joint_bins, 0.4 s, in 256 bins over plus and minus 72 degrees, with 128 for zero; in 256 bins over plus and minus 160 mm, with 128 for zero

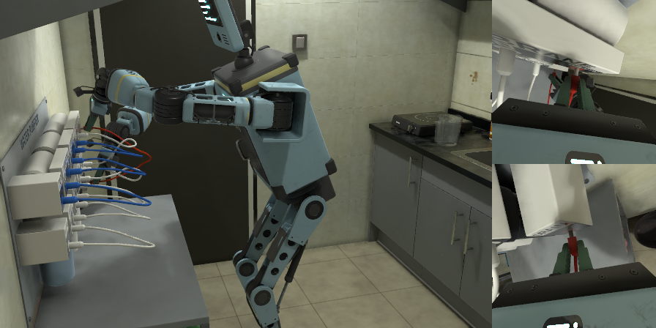R joints 100 34 -96 83 75 -38 62, 641 -107 888, 45 44 -77, 0 -87 -50, 14. L joints 117 -1 -80 59 76 -72 66, 644 -96 1102, 43 -31 -84, 0 -94 35, 14. Torso joints 448. Base. Camera 525 1753 1532, -23 -92 -31, -97 25 -1

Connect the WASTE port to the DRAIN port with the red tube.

127 125 129 121 131 128 123 0 128 124 129 118 129 129 122 0 128 128 128 128
